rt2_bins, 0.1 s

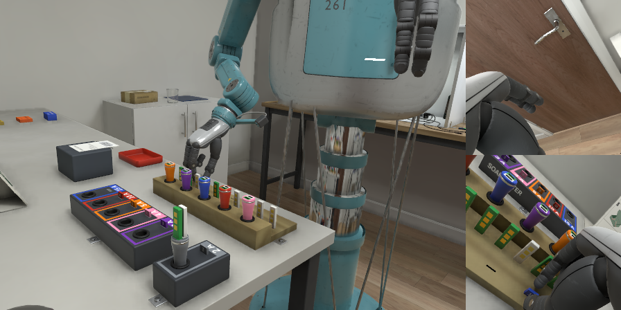R 258 -289 32, 10 -5 -99, 88 -46 12, 4, tips 15 33 124, 16 60 125, 6 43 74. L 464 92 310, 0 0 -100, -100 0 0, 96, tips 15 12 123, 21 -106 124, 4 -106 125. Base. Camera 947 70 313, -89 -36 -28, -39 92 4

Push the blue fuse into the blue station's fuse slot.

0 128 128 127 128 128 128 243 128 128 128 128 128 128 128 128 128 128 128 128 128 128 128 0 128 128 128 128 128 128 128 128 128 128 128 128
